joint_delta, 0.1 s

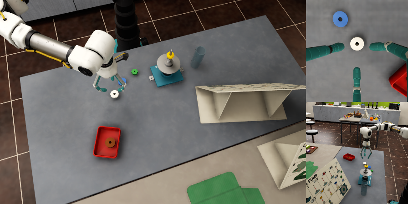R joints 93 60 -92 103 -90 88 -114, 492 -259 923, -1 0 -100, 92 -39 -1, 56, tips 0 -35 200, 30 18 199, -30 17 200. Torso joints 341. Base. Camera 934 -310 1791, -32 19 -93, 43 90 4

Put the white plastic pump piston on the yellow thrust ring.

R462498472494467444500501t500500500i500500500m500500500 T501 B500500500
